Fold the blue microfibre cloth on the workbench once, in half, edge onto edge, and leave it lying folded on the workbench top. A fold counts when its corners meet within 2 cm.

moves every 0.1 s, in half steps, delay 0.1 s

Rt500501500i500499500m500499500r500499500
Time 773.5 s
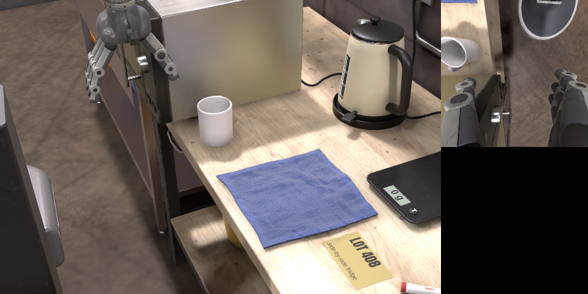C534 R444660554500600500405500469152t500408676i530590678m500590678r470590678e417536476

R502500496500504500500t500509500i500491500m500491500r500491500
R507500490500510500500t500512500i500488500m500488500r500488500
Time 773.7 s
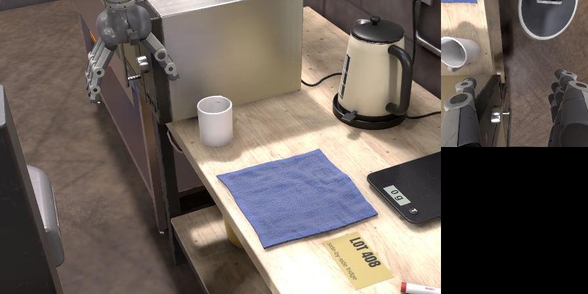C534 R444660553500600500404500470152t500411677i530587679m500587679r470587679e417536476

R515498481500518500500t500510499i500489499m500489499r500489499
R522500473500526500500t500508499i500490499m500490499r500490499
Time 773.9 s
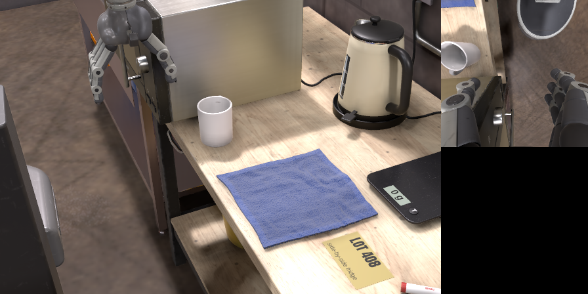C534 R446659551500600500403500477136t500419676i530578678m500578678r470578678e417535474

R528500472500532500500t500507500i500489500m500489500r500489500
R530500472500534500500t500507500i500488500m500488500r500488500
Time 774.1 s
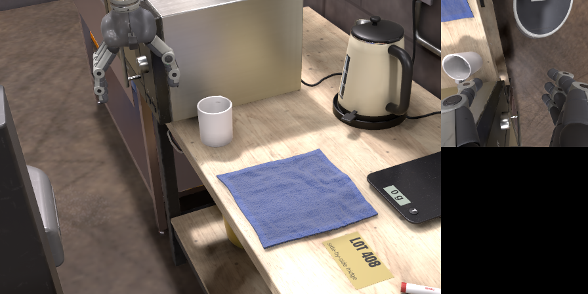C534 R449660548500600500401500489125t500423676i530571678m500571678r470571678e417535473

R532502472500536500500t500507500i500488500m500488500r500488500
R534502472500536500500t500508499i500488500m500488500r500488500
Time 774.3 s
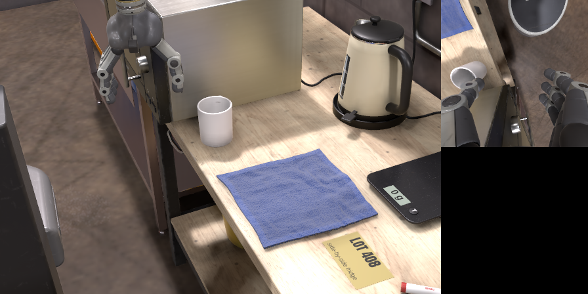C534 R453660545500600500400500503113t500427676i530564678m500564678r470564678e417534472

R536502474500536500500t500508499i500488500m500488500r500488500
R536504474500534500500t500509499i500488500m500488500r500488500
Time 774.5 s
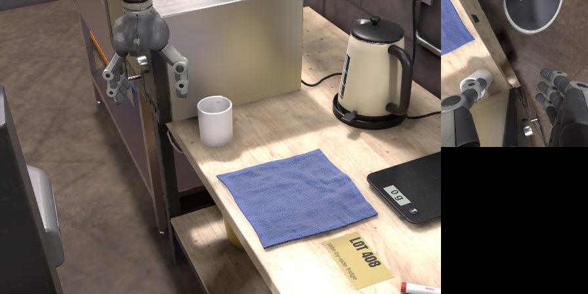C534 R457660542500600501402500517101t500432676i530556678m500556678r470556678e417534471

R538504474500534500500t500510500i500488500m500488500r500488500
R537504478500536500500t500511500i500488500m500488500r500488500
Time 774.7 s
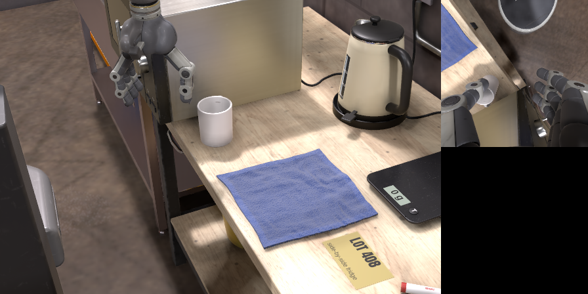C534 R461660539500600501405500530089t500437676i530549678m500549678r470549678e418534470

R539504480500536500500t500511500i500488500m500488500r500488500
R539506480498536500500t500511500i500488500m500488500r500488500
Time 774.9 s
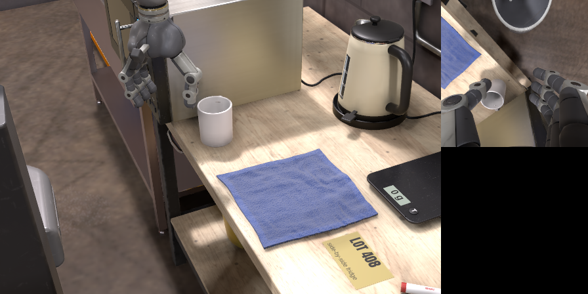C534 R465661537500600501410499544075t500443676i530542678m500542678r470542678e419534470

R539506480500534500500t500511500i500488500m500488500r500488500
R541506482500534500500t500512500i500495500m500495500r500495500
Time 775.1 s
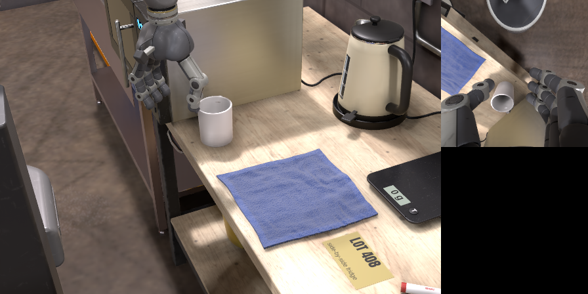C534 R470662535500600500417499556062t500449676i530534678m500534678r470534678e420535471

R541506484500536500500t500512500i500495500m500495500r500495500
R541506486500536500500t500512500
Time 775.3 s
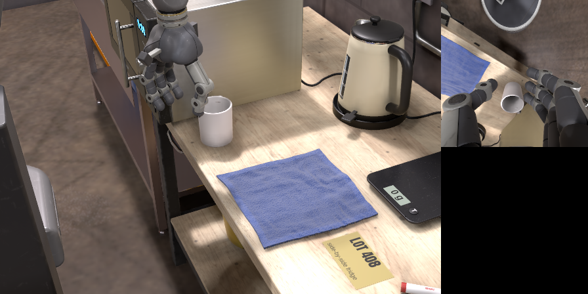C534 R474662533499600500426499567052t500456676i530532678m500532678r470532678e422536472

R539508486500536500500t500512500
R541508484500536500500t500502500i500498500m500498500r500498500
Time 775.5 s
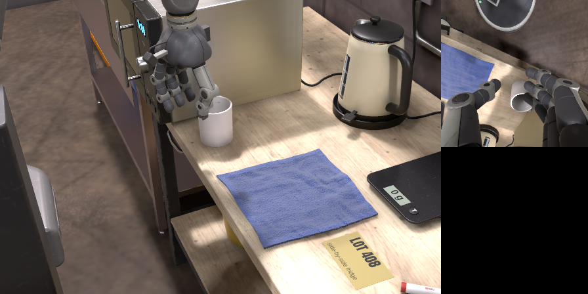C534 R479663531499600500436499577044t500463676i530530678m500530678r470530678e424536473

R541508486500534500500t500508498i500494499m500494499r500494499
R541508488500534500500t500502500i500499500m500499500r500499500
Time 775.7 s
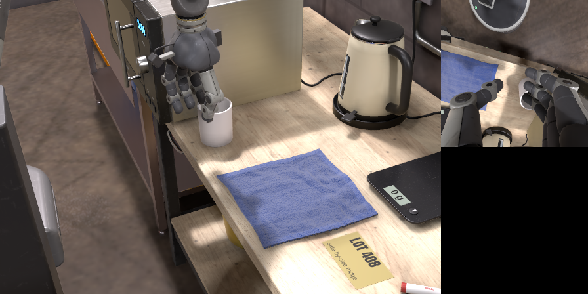C534 R483664530499600500447499585040t500465676i530528678m500528678r470528678e425538474

R541508488500536500500t500507498i500498499m500498499r500498499
R543510489500536498500t500502500i500503500m500503500r500503500
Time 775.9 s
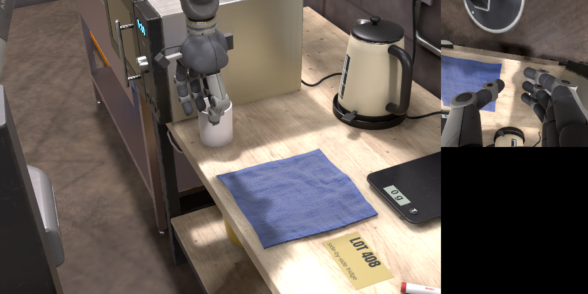C534 R488665528499600501460499591036t500468675i530527678m500527678r470527678e427539476

R541510490500536498500t500501501
R541510492500536500500i500502501m500502501r500502501
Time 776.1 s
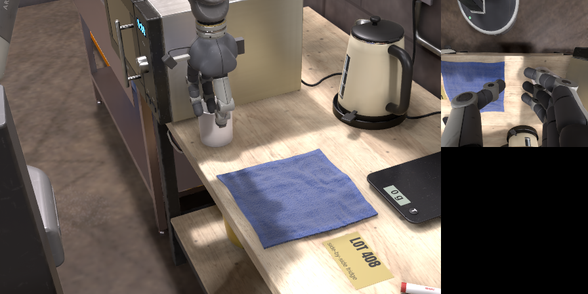C534 R493666527500600501473499596036t500469675i530528677m500528677r470528677e429540477

R541510492502534500500
R543512493500534500500
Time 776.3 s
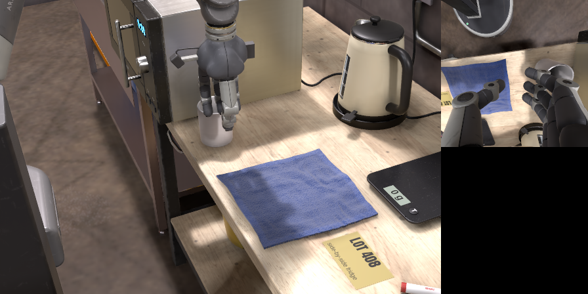C534 R497668526499600501486499599037t500469676i530529678m500529678r470529678e431542479

R543512493500536500500
R542512495500536498500
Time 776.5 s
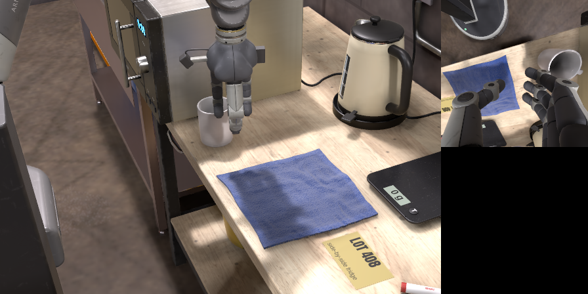C534 R502669526499600501501499600037t500469676i530529678m500529678r470529678e434544481

R540512494500536498500
R540514494500536498500
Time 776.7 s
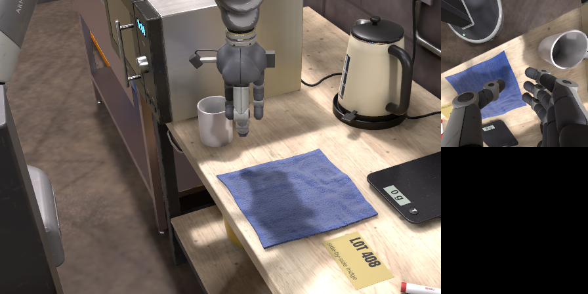C534 R507670525500600501515499599037t500469676i530529678m500529678r470529678e436546483

R540514496502534500500
R542514497502534500500
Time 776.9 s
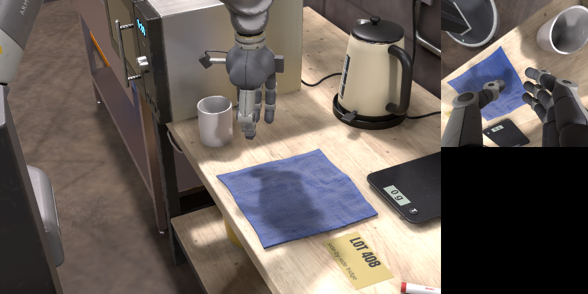C534 R511672525500600501528499596037t500469676i530529678m500529678r470529678e438549485

R542514497500536498500
R540516498500536498500
